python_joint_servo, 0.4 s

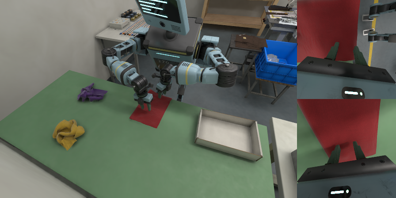R joints 129 18 -99 90 98 -76 -107, 530 -19 37, 1 13 -99, 4 99 13, 41. L joints 134 25 -102 125 93 -71 -11, 376 37 38, 1 -13 -99, -94 34 -6, 46. Torso joints 334. Base. Camera 1038 264 751, -60 -31 -73, -41 91 -5
right.servo_j([2.243, 0.310, -1.729, 1.565, 1.716, -1.322, -1.863])
right.gripper.move(0.041)
left.servo_j([2.335, 0.439, -1.778, 2.176, 1.624, -1.239, -0.199])
left.gripper.move(0.046)
torso.move(0.334)
base.move(0.000, 0.000, 0.000)

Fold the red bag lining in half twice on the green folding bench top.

right.servo_j([2.192, 0.688, -1.693, 2.089, 1.643, -1.054, -1.737])
right.gripper.move(0.064)
left.servo_j([2.247, 0.792, -1.752, 2.378, 1.545, -1.012, -0.933])
left.gripper.move(0.064)
torso.move(0.333)
